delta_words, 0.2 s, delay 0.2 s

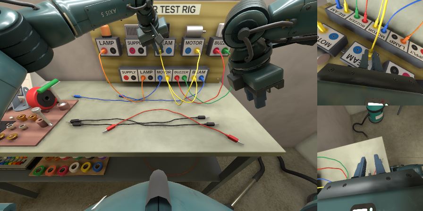R 273 182 242, 58 82 0, 0 1 -100, 24. L 5 123 544, 28 76 58, -94 34 0, 11. Base. Head 0 40. Camera 334, 0 64 77, 100 0 0

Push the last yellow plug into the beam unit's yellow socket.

R away 1 L right 1 down 4 away 16 tipaway 3 ccw 1 close 11 B500500500 E500500
